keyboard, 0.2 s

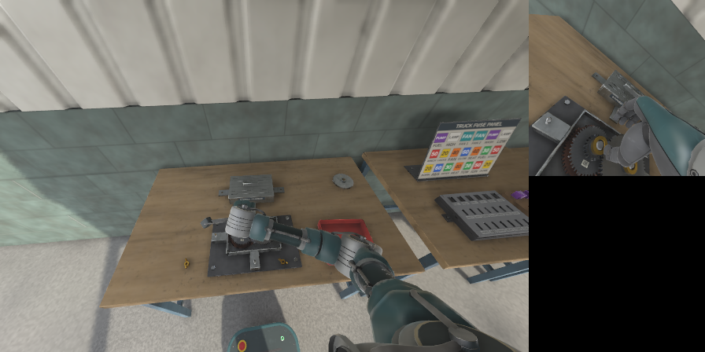R -90 630 350, 0 100 4, -10 -4 99, 48, tips 15 15 124, 21 79 126, 3 78 126, -13 78 122, -28 81 109. Base. Head -8 47. Camera 1568, 0 73 68, 100 0 0

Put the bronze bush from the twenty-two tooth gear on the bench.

> a2 f7 s18 e1 x1
